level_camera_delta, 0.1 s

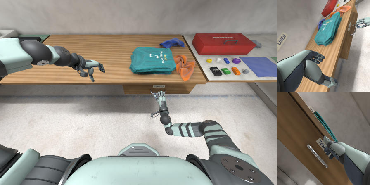R 165 656 411, 0 62 78, 0 -78 62, 0, tips 54 80 67, 20 68 88, 4 71 93, -11 66 89. L -229 384 386, 0 100 1, -48 1 -88, 71, tips 12 2 104, 18 -81 106, 3 -81 105, -11 -81 102. Base. Head 0 55. Camera 1349, 0 82 57, 100 0 0

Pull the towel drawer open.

R500504514500500500500i500500500m500500500r500501501 L500500500500500500499t500500500i500500500m500500500r500500500 B500500500
